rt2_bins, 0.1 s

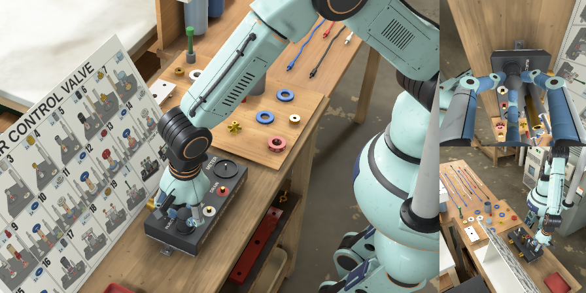R 357 382 99, 8 -8 -99, 85 -51 11, 28, tips 0 -21 146, 20 12 146, -19 11 146. Base. Camera -49 1047 1067, 31 -63 -71, -89 -45 1

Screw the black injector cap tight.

0 128 128 128 131 126 88 232 128 128 128 128 128 128 128 128 128 128 128 128
